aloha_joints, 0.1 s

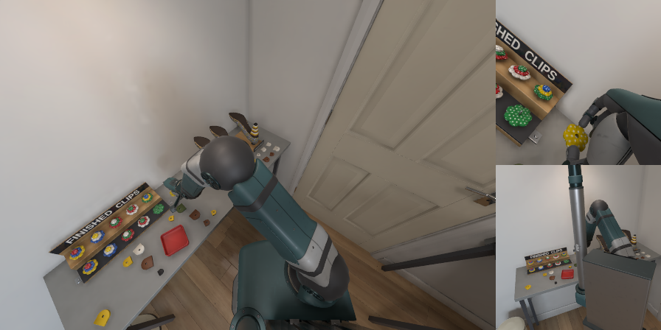R joints -57 42 110 -23 5, 386 527 102, 9 24 -97, 59 77 25, 19, tips 16 23 107, 17 69 107, 6 45 65. Torso joints 657. Base. Camera 15 174 802, 61 1 -79, 1 -100 0
[-0.987, 0.732, 1.913, -0.401, 0.091, 0.20, 0.016, 0.023, 0.107, 0.017, 0.069, 0.107, 0.006, 0.045, 0.065, 0.657, 0.000, 0.000, 0.000]

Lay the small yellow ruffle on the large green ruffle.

[-1.064, 0.809, 1.799, -0.392, 0.074, 0.04, 0.016, 0.026, 0.105, 0.018, 0.065, 0.106, 0.007, 0.045, 0.065, 0.657, 0.000, 0.000, 0.000]
